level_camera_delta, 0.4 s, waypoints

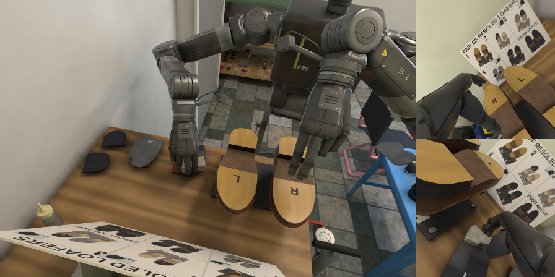R -28 543 447, 0 100 0, 7 0 -100, 18, tips 15 29 125, 24 62 126, 7 61 126, -9 41 65, -21 39 58. L 198 347 328, 0 100 0, 36 0 93, 96, tips 15 12 123, 23 -106 124, 6 -106 125, -10 -40 66, -21 -39 60. Base. Camera 578, 3 70 71, 100 -4 0

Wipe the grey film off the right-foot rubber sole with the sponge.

R496502502500501499486t500504499i500498499m500497499r500500500l500500500 L499501500t500500500i500500500m500500500r500500500l500500501 B500500500
